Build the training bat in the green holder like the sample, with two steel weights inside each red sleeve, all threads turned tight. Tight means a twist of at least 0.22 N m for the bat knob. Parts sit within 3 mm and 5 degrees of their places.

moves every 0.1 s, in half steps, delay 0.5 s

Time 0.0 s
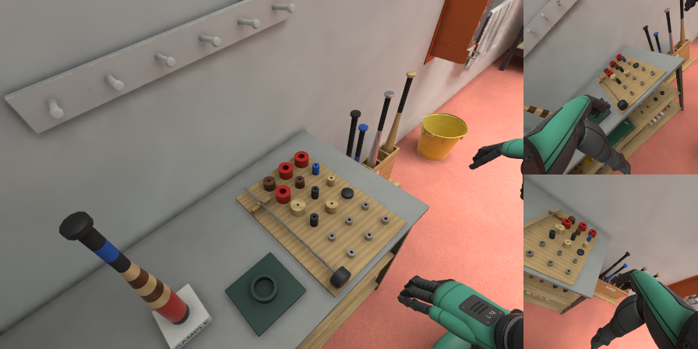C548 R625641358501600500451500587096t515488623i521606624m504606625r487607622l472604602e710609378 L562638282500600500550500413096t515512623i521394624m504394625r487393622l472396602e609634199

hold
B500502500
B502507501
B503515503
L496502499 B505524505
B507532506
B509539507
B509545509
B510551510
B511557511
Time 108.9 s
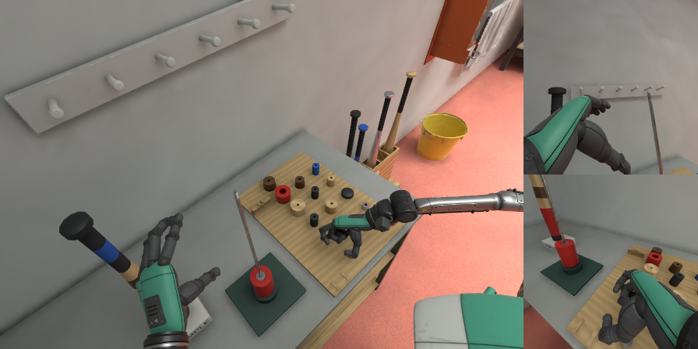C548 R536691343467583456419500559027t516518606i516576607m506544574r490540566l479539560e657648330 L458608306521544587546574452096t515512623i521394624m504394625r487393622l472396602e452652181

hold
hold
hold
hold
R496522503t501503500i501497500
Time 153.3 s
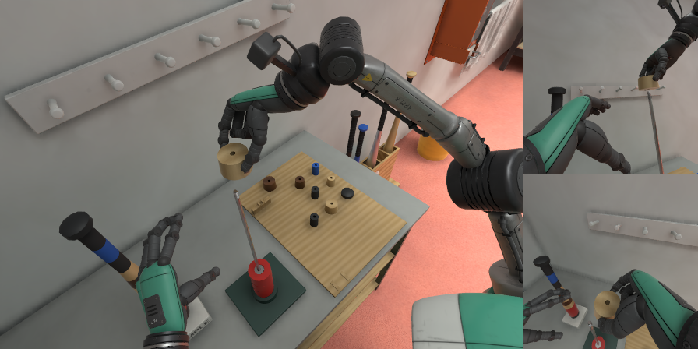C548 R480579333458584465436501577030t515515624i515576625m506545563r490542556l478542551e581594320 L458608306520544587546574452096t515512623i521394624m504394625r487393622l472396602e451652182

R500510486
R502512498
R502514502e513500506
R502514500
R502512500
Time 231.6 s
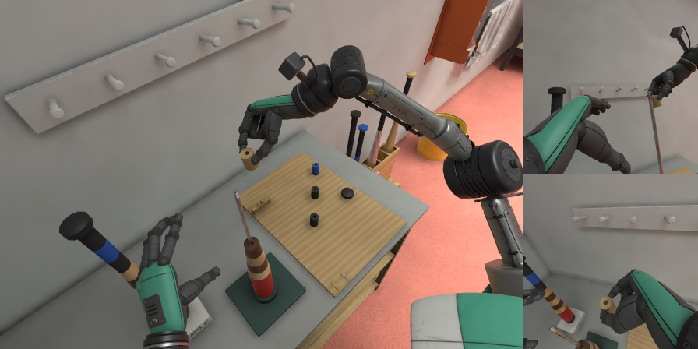C548 R483587344451577459436500577013t516527624i515564625m506545563r490542556l478541551e587604333 L458608306520544587546574452096t515512623i521394624m504394625r487393622l472396602e451653182

R499498496
hold
hold
hold
hold
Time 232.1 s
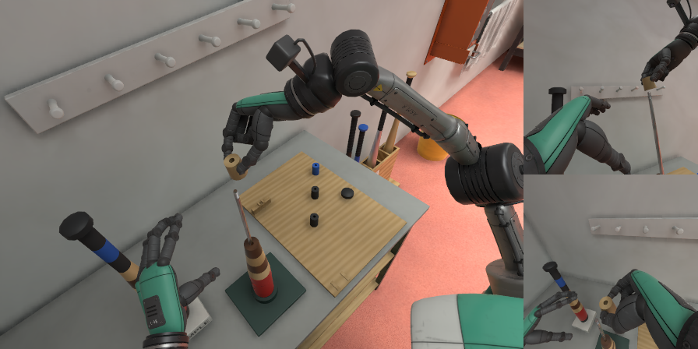C548 R480579330451577459436500577013t516527624i515564625m506545563r490542556l478541551e584599328 L458608306521544587546574452096t515512623i521394624m504394625r487393622l472396602e451653182

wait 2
R502500486493500509500
R502502475487500516500e532510523
R503502471485500519500
R504502477486500514500
R501506484491500510500
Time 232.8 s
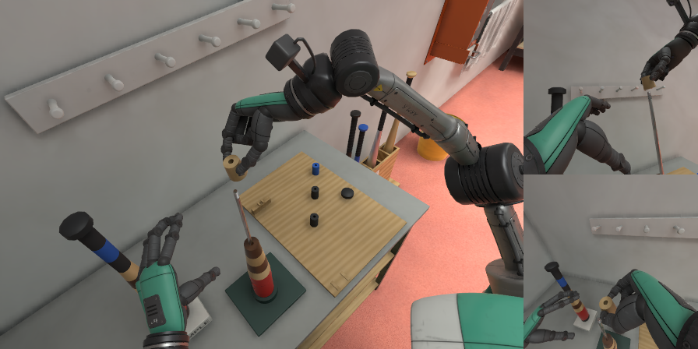C548 R480579330451577459436500577013t516527624i515564625m506545563r490542556l478541551e584600328 L458608306520544587546574452096t515512623i521394624m504394625r487393622l472396602e451653182

R499510492
R500512498
R502514500
R502514500
R502514500
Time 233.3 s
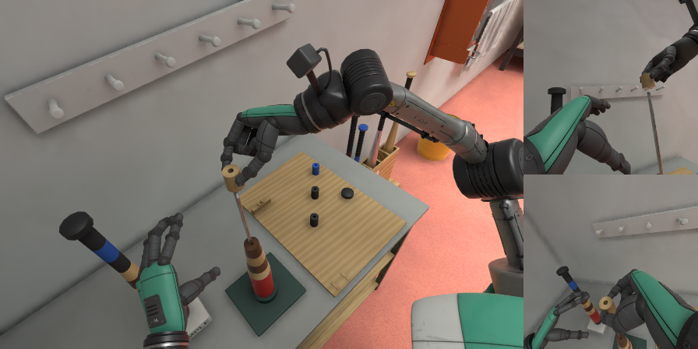C548 R480579324442565452436500577013t516527624i515564625m506545563r490542556l478541551e591602333 L459608306521544587546574452096t515512623i521394624m504394625r487393622l472396602e451652182

R500508500
hold
hold
hold
R502524500
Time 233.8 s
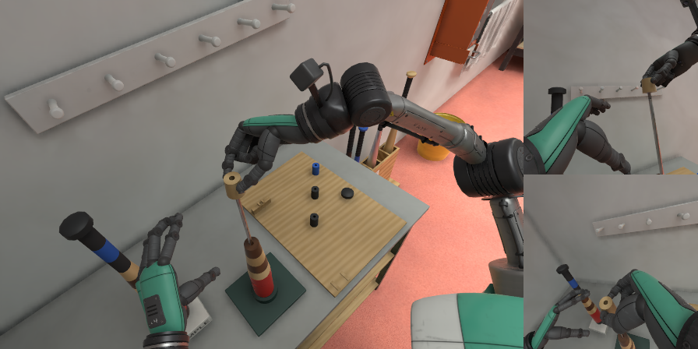C548 R480583323441565451436500577013t516527624i515564625m506545563r490542556l478541551e593604334 L458608306521544587546574452096t515512623i521394624m504394625r487393622l472396602e451652182

R502552500
R500586500
R500604500
R502616500e537542530
R502614500e537542526
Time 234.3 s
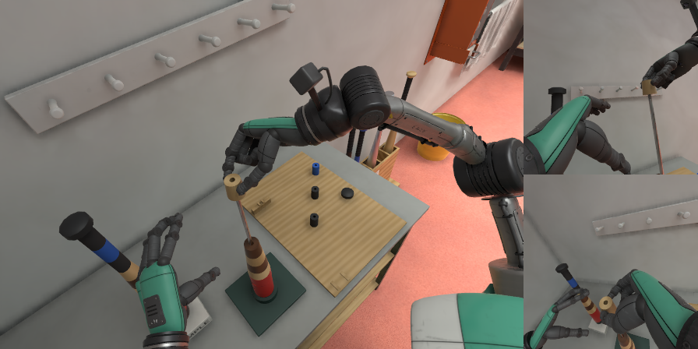C548 R480585323441565452436500577013t516527624i515564625m506545563r490542556l478541551e593605335 L458608306521544587546574452096t515512623i521394624m504394625r487393622l472396602e451652182

R502610500e530538521
R502600500498498500500e525536518
R502572500
R502546500500500500500
R500520498
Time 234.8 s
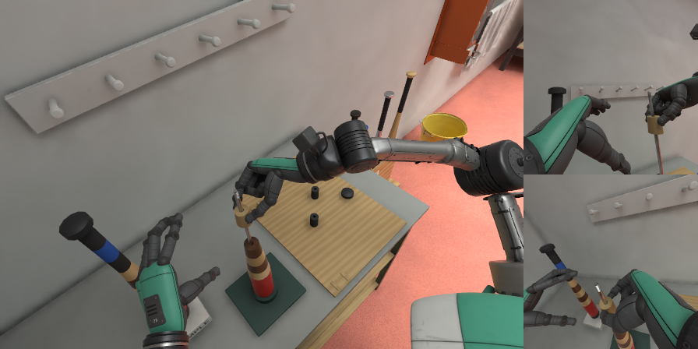C548 R480611324441565452437500577013t516527624i515564625m506545563r490542556l478541551e602615343 L458608306521544587546574452096t515512623i521394624m504394625r487393622l472396602e451652182

R500506498
hold
hold
R502496500t500508498i501491498
Rt499500500i500499500
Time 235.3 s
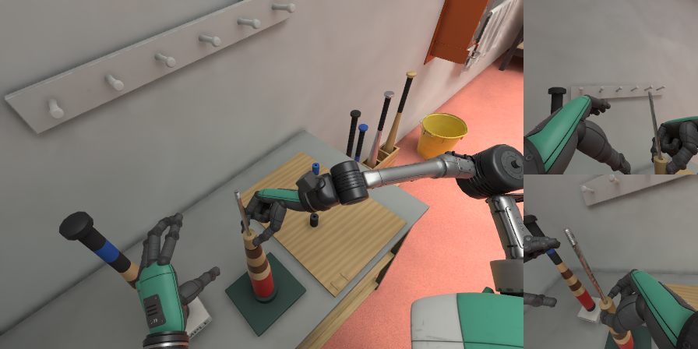C548 R480627324441564451436500577013t516527624i515564625m506545563r490542556l478541551e605621345 L458608306521544587546574452096t515512623i521394624m504394625r487393622l472396602e451652182

R500496500t500499500i500501500
R503496504t500499500i500501500
R516490513t501498500i500502500
R535486529t500497500i500502500
R554486546t500492500i500509500m500498503r500500503l500500503
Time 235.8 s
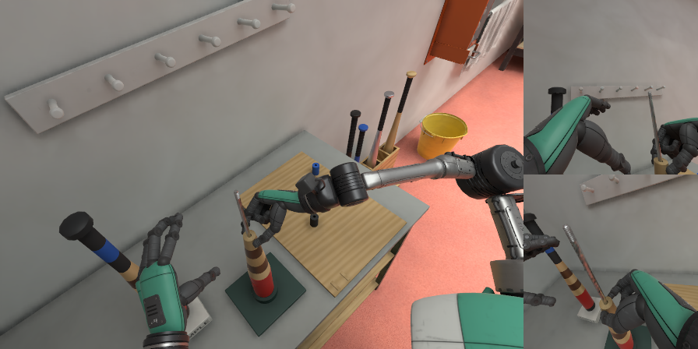C548 R480627324441565451436500577014t515526624i515565626m506545563r490542556l478541551e605621345 L458608306521544587546574452096t515512623i521394624m504394625r487393622l472396602e451652182

R569494561502500498500t500492500i500511500m500500506r500499504l500499503
R566520566505500495500m500500506r501497504l501498506
R557550563507500493500m500500506r500499505l500500504
R544574556507498491500m500499505r500500504l500500503e549534500
R537584553507500491500r500501503e540528497
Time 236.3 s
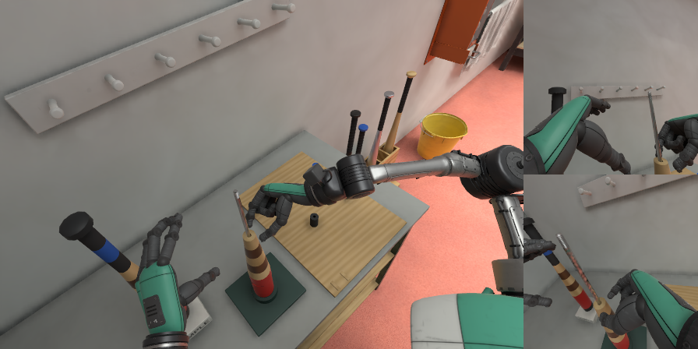C548 R486625329441564451436500577021t515521624i515570626m506544564r490542557l478541551e611623346 L458608306521544587546574452096t515512623i521394624m504394625r487393622l472396602e451652182

R533586549509500490500m500500502r500500502l501500501
R533588549509500490500r500500502l501500501
R533586549509500490500l501500501
R535588549509500490500
R535586549507500491500l500499501
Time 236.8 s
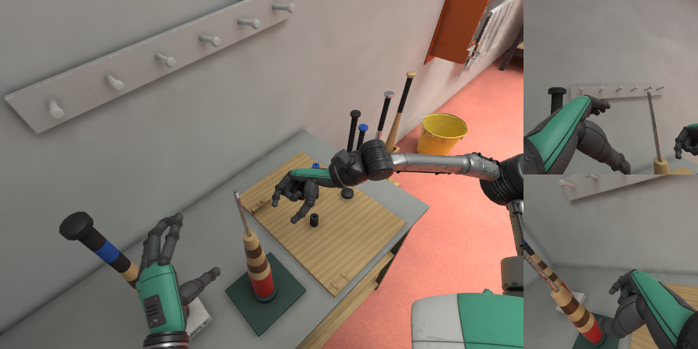C548 R500638345445570455436500577030t515516624i515578626m506543573r490540564l478540557e625631346 L458608306521544587546574452096t515512623i521394624m504394625r487393622l472396602e451652182

R533586551507500491500
R533588551509500490500
R533588551509500490500e515518495
R535584553507500491500e513514496
R535576553505500493500
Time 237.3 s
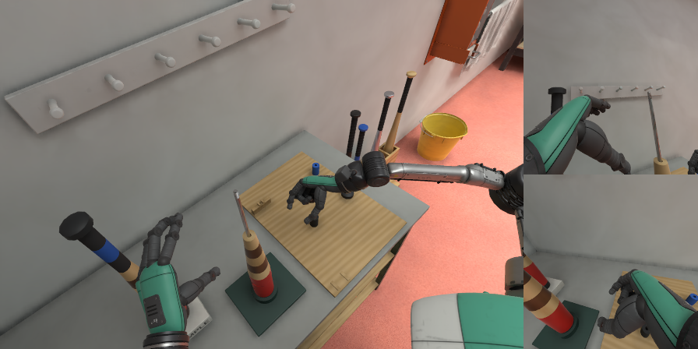C548 R509661358451578460436500577030t515515624i515578626m506544574r490540566l479539559e632639345 L458608306521544587546574452096t515512623i521394624m504394625r487393622l472396602e451652182

R532560545
R524542535
R513524520
R508512509
hold
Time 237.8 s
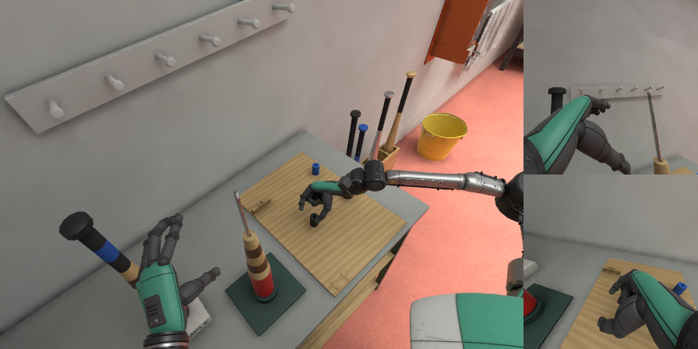C548 R518684372458583464436500577030t515515624i515578626m506544574r490540566l478539559e636645344 L458608306521544587546574452096t515512623i521394624m504394625r487393622l472396602e451653182

hold
hold
hold
hold
hold
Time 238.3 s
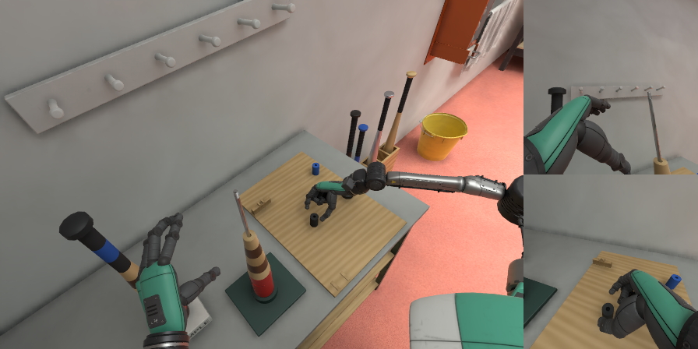C548 R522690377458584465436500577030t515515624i515578626m506544574r490540566l478539559e638647344 L458608306521544587546574452096t515512623i521394624m504394625r487393622l472396602e451653182

hold
R500516500t500505500i500494499
R500532500
R500538498t500505500i500494500
R502532498t500504500i500496500
R502524498t500504500i500496500
R502520500t500504500i500495500
R500510500t500504500
Rt500504500i500496500
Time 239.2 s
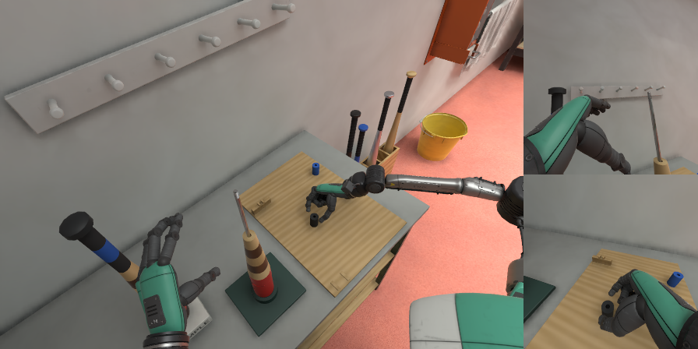C548 R522695377458584465436500577023t515520624i515572625m506544574r490540566l478539559e637648344 L458608306520544587546574452096t515512623i521394624m504394625r487393622l472396602e451653182

Rt500504500i500495500
Rt499504500i499500500
Rt500503499i500496499
R500500500t500509498i501490497m500500498r500500498l501501498
Rt501515496i502483495m500500497r500500497
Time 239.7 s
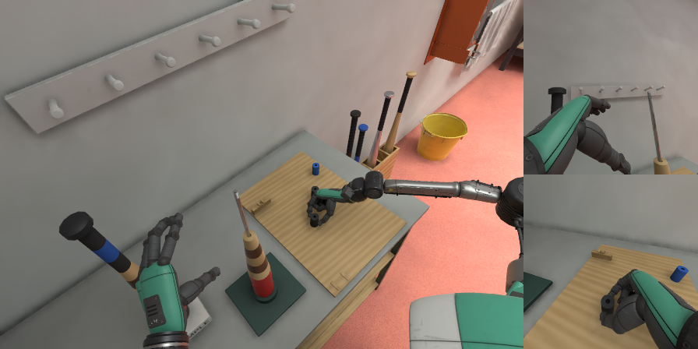C548 R522699377458584465436500577014t516526624i515567626m506544574r490540566l478539559e637649344 L458608306520544587546574452096t515512623i521394624m504394625r487393622l472396602e451653182

Rt502516495i503483495m500500497r500500497l501500497
Rt502518495i503483495m500500497r500500497l500500498
Rt501517495m500500497r500500497l500500498
Rm500500497r500500497l500501498
Rm500500497r500500497l501501498
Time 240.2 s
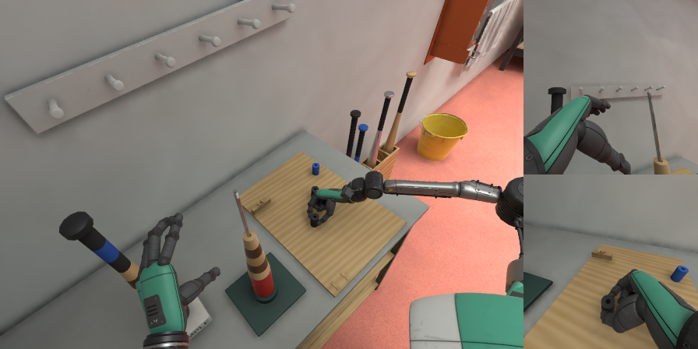C548 R522700377458584465436500577011t515528624i515564625m506544572r490540564l479540558e637649344 L458608306521544587546574452096t515512623i521394624m504394625r487393622l472396602e451653182

hold
Rm500500497r500501497l500501498
hold
Rm500500497l500500498
Rm500501498r499501499l500501498
hold
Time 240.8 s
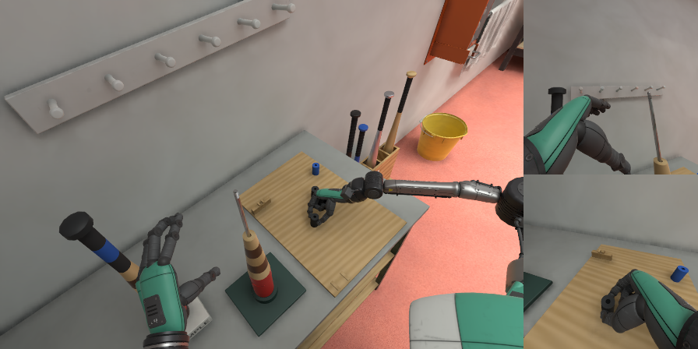C548 R522700377458584465436500577011t516528624i516564625m507544566r490541558l479541553e637649344 L458608306521544587546574452096t515512623i521394624m504394625r487393622l472396602e451653182

hold
Rr500501499
hold
hold
Rt502520494i503480493r500501500
Rt502521493
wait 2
R500476500
R500448498
R495416497
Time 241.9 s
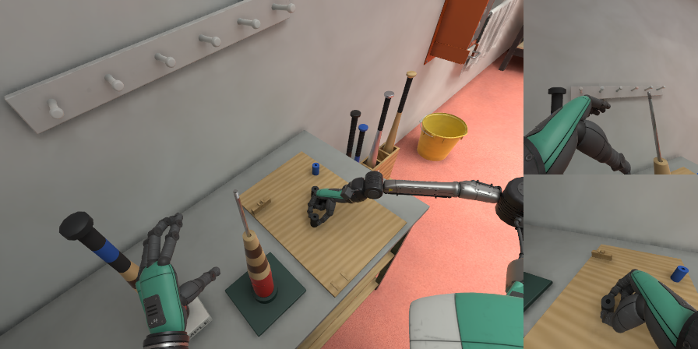C548 R522700377458584465436500577011t516528624i516564625m507545563r490543556l478542550e637649344 L458608306521544587546574452096t515512623i521394624m504394625r487393622l472396602e451653182

R492398491e500468498
R484388487e492464501
R478388477
R471396472
R464394469
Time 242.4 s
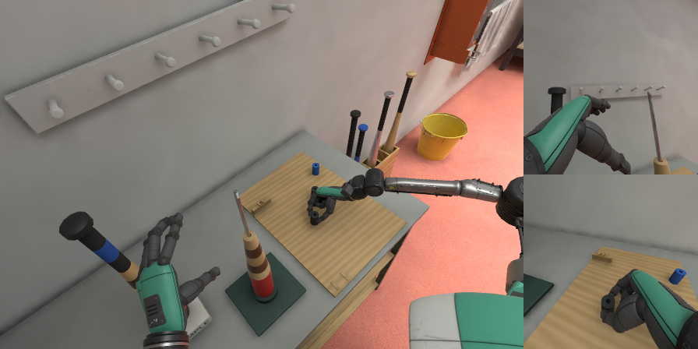C548 R522693376458584465436500577011t516529624i516564625m507545563r490543556l478542550e638647344 L458608306521544587546574452096t515512623i521394624m504394625r487393622l472396602e451653182

R462396468
R464396465502500500500
R464396465
R462396466e450450502
R462396466e449442496
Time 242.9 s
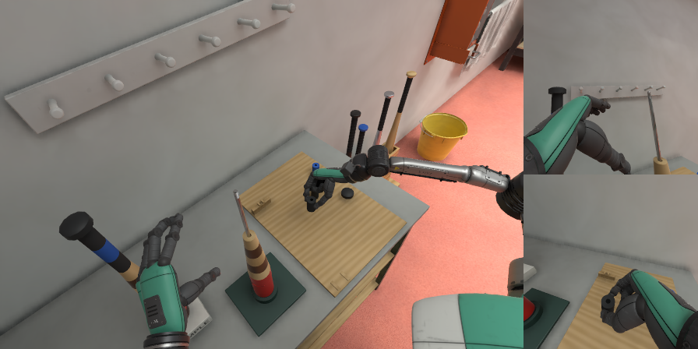C548 R516665371458584465436500577011t516529624i516564625m507545563r490543556l478542550e633639345 L458608306520544587546574452096t515512623i521394624m504394625r487393622l472396602e451652182

R462394466e446442493
R464398465
R462394468
R464396465
R462396466
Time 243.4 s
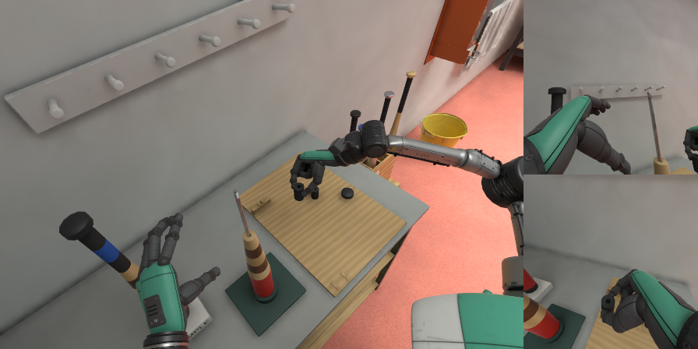C548 R507638363458584465436500577011t516529624i516564625m507545563r490543556l478542550e621627346 L458608306520544587546574452096t515512623i521394624m504394625r487393622l472396602e451652182

R462396466
R462398466
R461398462
R460402454
R457414438
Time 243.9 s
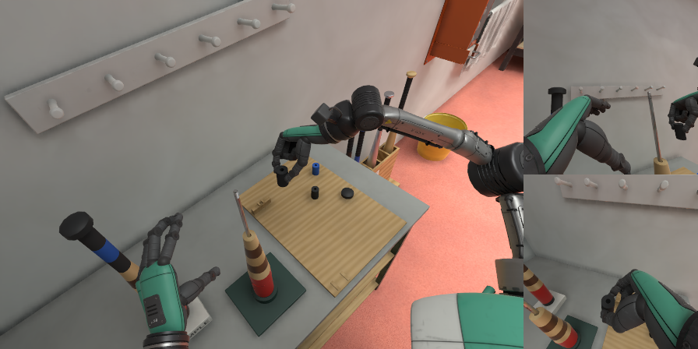C548 R497612354458584465436500577011t516529624i516564625m507545563r490543556l478542550e605614342 L458608306520544587546574452096t515512623i521394624m504394625r487393622l472396602e451653182

R458432428
R466456433500502500500
R477474447
R489488469
R496494487
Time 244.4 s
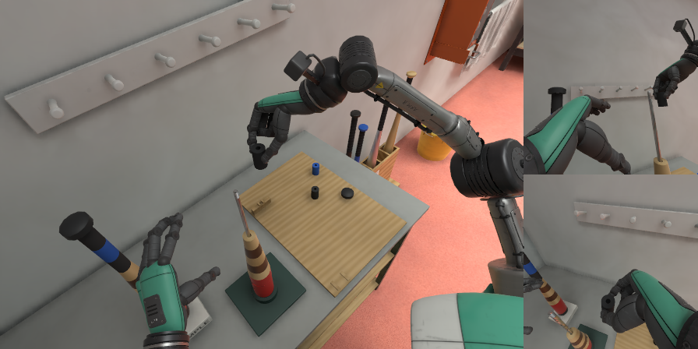C548 R487586344458584465436500577011t516529624i516564625m507545563r490543556l478542550e586600329 L458608306520544587546574452096t515512623i521394624m504394625r487393622l472396602e451653182

hold
hold
R500500500
hold
hold
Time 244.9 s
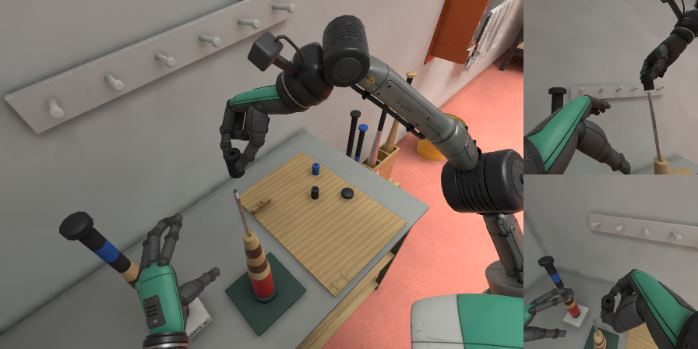C548 R480578330458584465436500577011t516529624i516564625m507545563r490543556l478542550e579596321 L458608306521544587546574452096t515512623i521394624m504394625r487393622l472396602e451653182

R499500484
R499500468
R499498460e509488492
R500498465
R501502480
R501508494
R500512500
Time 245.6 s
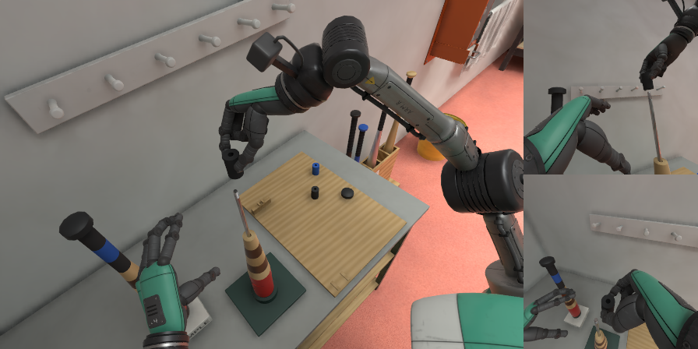C548 R480578328458584465436500577011t516529624i516564625m507545563r490543556l478542550e579596321 L458608306520544587546574452096t515512623i521394624m504394625r487393622l472396602e451653182

R500514500
R502514498
R502514500
hold
hold
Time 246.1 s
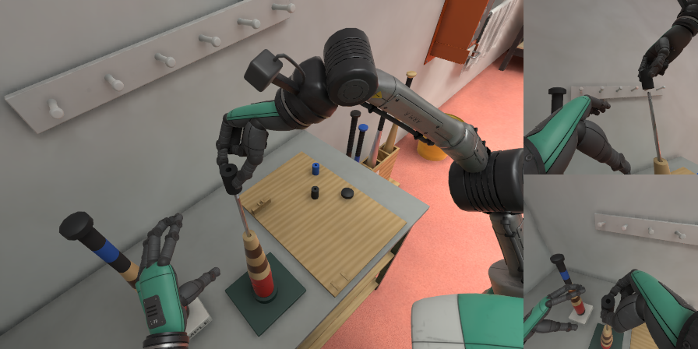C548 R480579322458584465436500577011t516529624i516564625m507545563r490543556l478542550e581595321 L458608306521544587546574452096t515512623i521394624m504394625r487393622l472396602e451652182

hold
R500500498
R500504498
R502520500
R502540502
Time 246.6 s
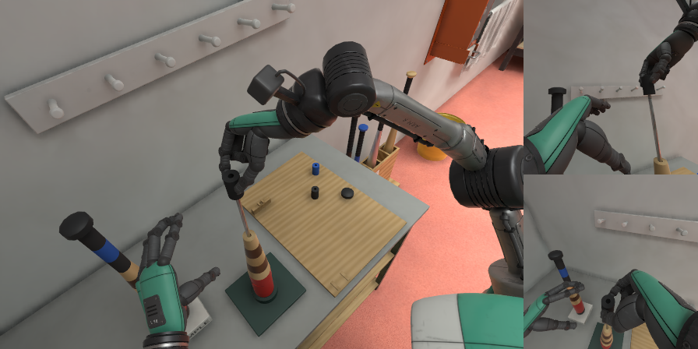C548 R480582322458584465436500577011t516529624i516564625m507545563r490543556l478542550e583596323 L458608306520544587546574452096t515512623i521394624m504394625r487393622l472396602e451652182

R502568502
R500588500
R502600500
R502600500
R502592500e529528530
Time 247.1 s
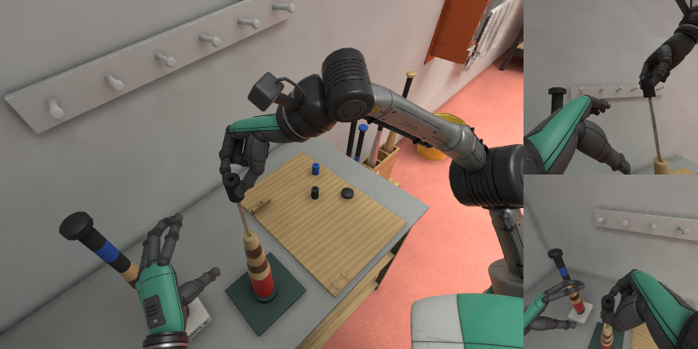C548 R480586322458584465436500577011t516529624i516564625m507545563r490543556l478542550e585597326 L458608306521544587546574452096t515512623i521394624m504394625r487393622l472396602e451652182

R502580500e524520520
R502556498
R502536498
R500514500
hold
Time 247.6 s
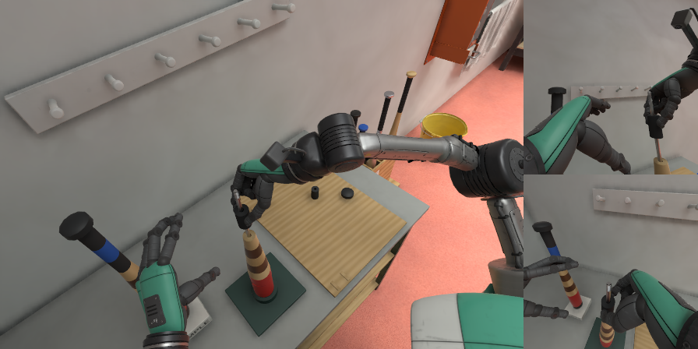C548 R480610323458584465436500577011t516529624i516564625m507545563r490543556l478542550e593606336 L458608306521544587546574452096t515512623i521394624m504394625r487393622l472396602e451652182

hold
hold
Rt501515496i502484495
R500504500t500505499i500494499
Rt500499500i500501500
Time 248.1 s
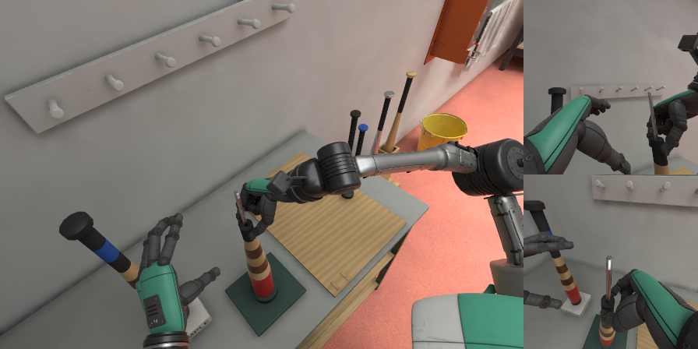C548 R480617322457584465436499577011t517529624i516564625m507545563r490543556l478542550e595608338 L459608306520544587546574452096t515512623i521394624m504394625r487393622l472396602e451652182

R502502502i500501500
R516496513t499499500i500502500
R533486529t499498500i500502500
R555482550t499495500i500505500m500500502r500499501l500499501
R566486566500502500500t499489500i500510500m500499505r500500503l501497503
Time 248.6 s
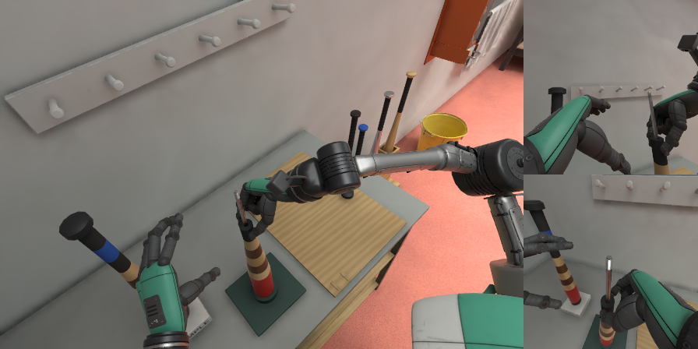C548 R480618323457584465436500577013t517528624i516565626m507545563r490543556l478542550e595608338 L458608306520544587546574452096t515512623i521394624m504394625r487393622l472396602e451652182

R564508579500506500500t499491500m500498507r500499504l500499504
R554534582500508500500i499506500m500499507r500497505l501498504
R542554584500510500500m500500506r500498506l500499505e551536516
R534562582500510500500e545536513
R532566580500512500500r500501503l500501503e540534510
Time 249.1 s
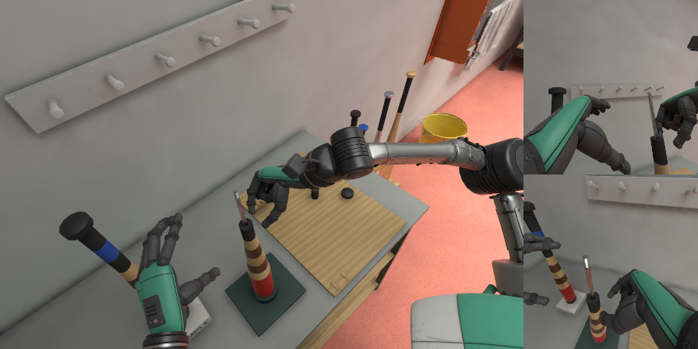C548 R490615332458584466437500578022t516522624i516572626m507544565r490542557l478541552e604611340 L458608306521544587546574452096t515512623i521394624m504394625r487393622l472396602e451652182

R530568580500512498500r500500502l501500502
R530566580500512500500
R530566580500512500500
R532566580500512500500
R532566580500512500500
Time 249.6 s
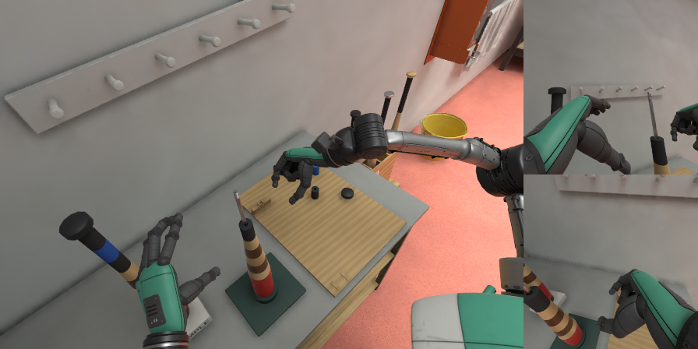C548 R501628353455584469444500583030t515516624i515578626m507544574r490541565l478539558e617620344 L458608306521544587546574452096t515512623i521394624m504394625r487393622l472396602e451652182

R532568580502512500500
R530566580500512500500
R530566580500512500500e514520502
R530566580500512500500
R532566580502512500500
